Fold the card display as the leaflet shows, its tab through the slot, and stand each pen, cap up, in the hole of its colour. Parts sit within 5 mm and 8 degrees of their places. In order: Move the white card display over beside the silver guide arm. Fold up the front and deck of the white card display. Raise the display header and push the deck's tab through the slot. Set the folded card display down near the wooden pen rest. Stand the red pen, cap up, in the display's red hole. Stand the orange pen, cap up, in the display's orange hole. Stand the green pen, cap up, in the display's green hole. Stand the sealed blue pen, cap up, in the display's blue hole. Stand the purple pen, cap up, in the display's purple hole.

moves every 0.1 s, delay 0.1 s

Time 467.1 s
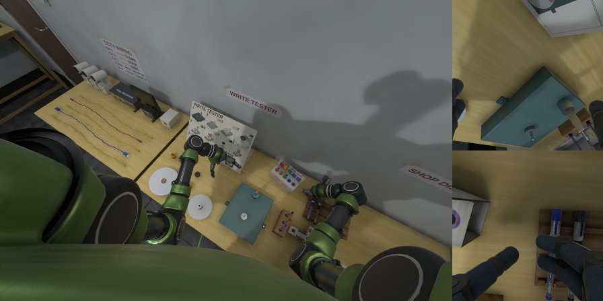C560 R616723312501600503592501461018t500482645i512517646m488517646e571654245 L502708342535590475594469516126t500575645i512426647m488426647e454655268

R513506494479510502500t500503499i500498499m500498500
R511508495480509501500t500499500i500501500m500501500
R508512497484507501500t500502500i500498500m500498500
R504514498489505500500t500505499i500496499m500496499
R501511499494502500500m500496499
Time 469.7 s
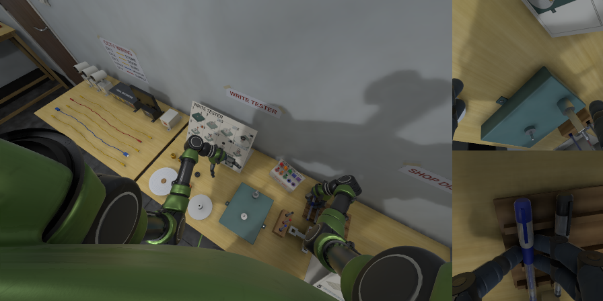C560 R621736306497596472587488451008t500487646i512512647m488512647e581651255 L502708342535590475594469516126t500575645i512426647m488426647e454655268

R500477499
R500483499
hold
hold
hold
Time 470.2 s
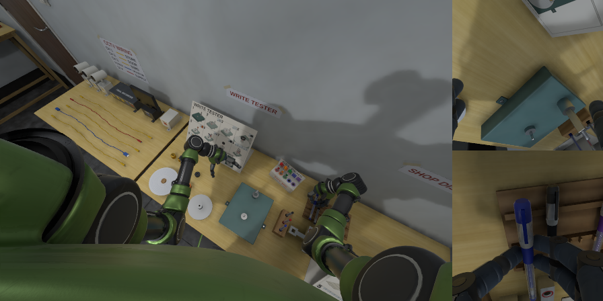C560 R621729306497596472587488451008t500487646i512512647m488512647e579652253 L502708342535590475594469516126t500575645i512426647m488426647e454655268

hold
R496494503504498499500
R494489506509496499500
R490484508515493499500
R489482510519492499500
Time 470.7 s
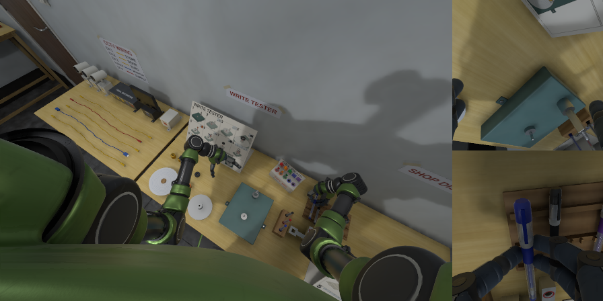C560 R620727308499598480588492454008t500487646i512512647m488512647e576653250 L502708342535590475594469516126t500575645i512426647m488426647e454655268

R487481511521491499500
R487480511521491499500
R487481511521491499500
R487481511521491498500
R487482511521491498500
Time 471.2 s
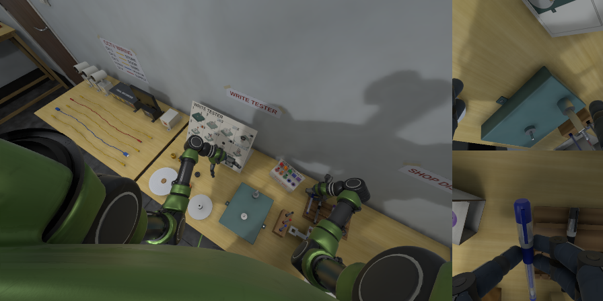C560 R615719314501599511594503465008t500487646i512512647m488512647e568655242 L502708342535590475594469516126t500575645i512426647m488426647e454655268

R486482511521491498500
R486482511522491499500
R486482511522491499500
R486482511522491498500
R486482511521491498500
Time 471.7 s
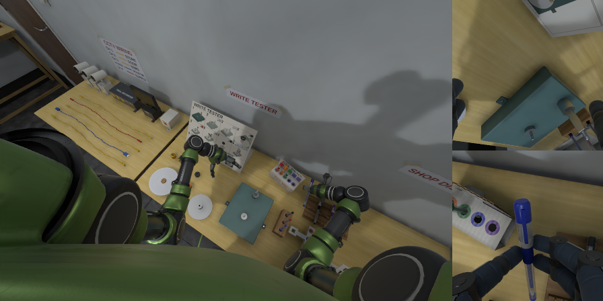C560 R609711319500591541598509480008t500487646i512512647m488512647e562656235 L502708342535590475594469516126t500575645i512426647m488426647e454655268

R485483511521491498500
R485483511521491498500
R484484511522491498500
R484484512522491498500
R484485512522492498500
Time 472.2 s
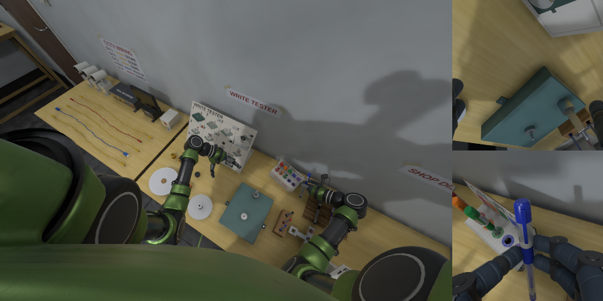C560 R603704325495574567599510496008t500487646i512512647m488512647e557656231 L502708342535590475594469516126t500575645i512426647m488426647e454655268

R484486513521492498500
R485487512521492498500
R485488512521491498500
R485490511522491498500
R486493510522491498500
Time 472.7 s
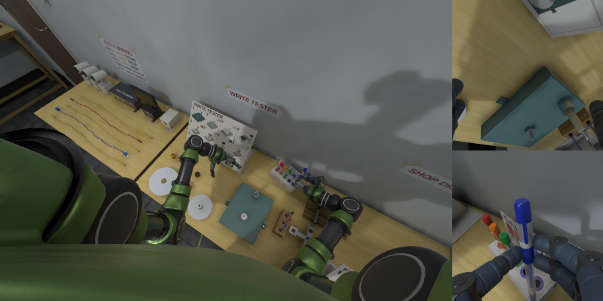C560 R596698331487550585599506511008t500487646i512512647m488512647e556655230 L503708342535590475594469516126t500575645i512426647m488426647e454655268

R488497508521492498500
R491502506519493498500
R494512504514495498500
R497520502
R499518500
